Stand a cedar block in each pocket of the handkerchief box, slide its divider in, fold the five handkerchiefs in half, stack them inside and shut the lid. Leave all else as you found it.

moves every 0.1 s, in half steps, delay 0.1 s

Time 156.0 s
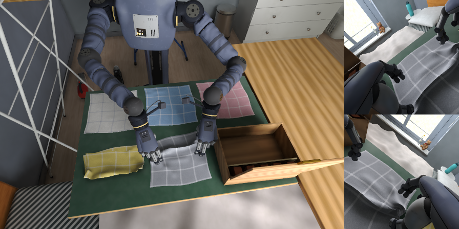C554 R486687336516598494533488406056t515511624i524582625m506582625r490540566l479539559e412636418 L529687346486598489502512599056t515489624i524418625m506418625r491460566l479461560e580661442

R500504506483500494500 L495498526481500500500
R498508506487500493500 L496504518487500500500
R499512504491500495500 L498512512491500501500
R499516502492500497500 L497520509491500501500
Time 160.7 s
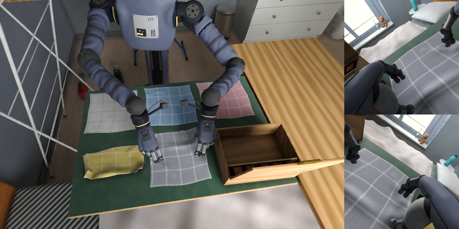C554 R487690339518598500526495403056t515511624i524582625m506582625r490540566l479539559e413638418 L529691346484599493495506600057t515489624i524418625m506418625r491460566l479461560e578663441

R500516494502500501500 L500516494503500499500
R499518496 L501520496
R501518496 L501516496
R499516497 L501514498502500501500
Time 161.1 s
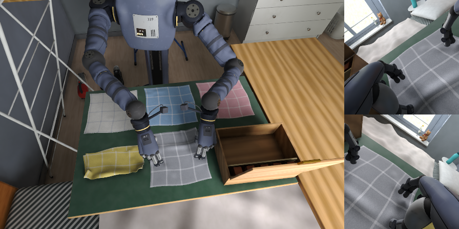C554 R487693337518598502526497403056t515511624i524582625m506582625r490540566l479539559e417639419 L529694345485599496495503600057t515489624i524418625m506418625r491460566l479461560e576663439

hold
L498504499
R501504498
hold
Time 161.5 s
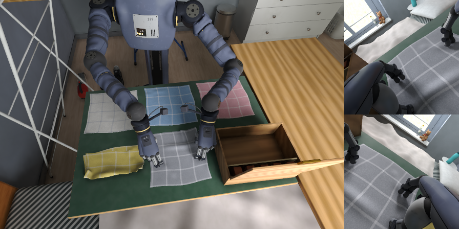C554 R487695337518598501526497403056t516511624i524582625m506582625r490540566l479539559e418640419 L529695344484599497495503600057t515489624i524418625m506418625r491460566l479461560e576663439

Lt501499500
hold
R500506500t499501500 L500506500
R500508500
L500508500
R501510498
hold
